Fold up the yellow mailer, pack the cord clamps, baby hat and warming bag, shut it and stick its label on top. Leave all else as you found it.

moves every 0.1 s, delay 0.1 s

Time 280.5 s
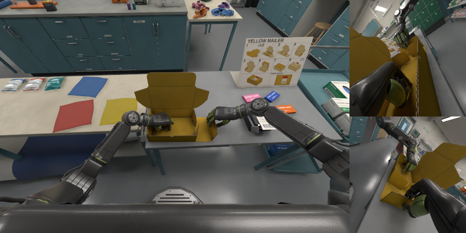C553 R550643340475597505405474517011t515534624i521560625m504561625r487559622l473561609e615587272 L491654341531595510410532471000t521456580i517453624m506457574r490460566l478462560e420618266 E500554

Rr500497500
Rt501509497i500497499m500498499r500497500l500498499
Rr500498499l500497499 Li499496501
Ri500499500m500499500r500497499l500498499
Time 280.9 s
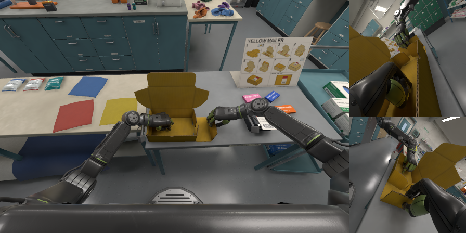C553 R550643340475597505405474516004t515537623i521555623m504559624r487558622l472561609e615587272 L490654341531595510410532471000t521456580i517453624m506457574r490460566l478462560e420618266 E500554

hold
Li499495501
Ri500499500l500499500
Li499494502
Rm500499500
hold
Rt501509497
hold
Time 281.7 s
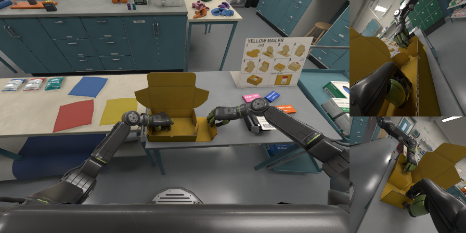C553 R550643340475597505405474516003t515538623i521554623m504557624r487558622l472562610e615587272 L490654341531595510410532471000t521456580i517452625m506457574r490460566l478462560e420618266 E500554

hold
R500500501
hold
R499500502
hold
